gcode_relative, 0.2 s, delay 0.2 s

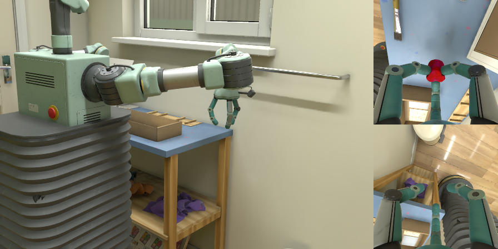R 423 -391 125, -1 0 -100, -97 26 1, 52, tips 0 -35 147, 30 17 147, -29 17 147. L 534 390 82, -1 -1 -100, 80 60 -1, 23, tips 0 20 133, 17 -10 133, -17 -10 133. Base. Camera -788 -1073 483, 79 56 -26, 58 -81 2

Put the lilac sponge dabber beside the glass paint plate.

T1 G91 G1 X0.0 Y0.3 Z0.1 A0.0 B0.0 C0.0 S52.3
T2 G91 G1 X1.8 Y22.3 Z-16.5 A0.1 B0.0 C-2.9 S19.8
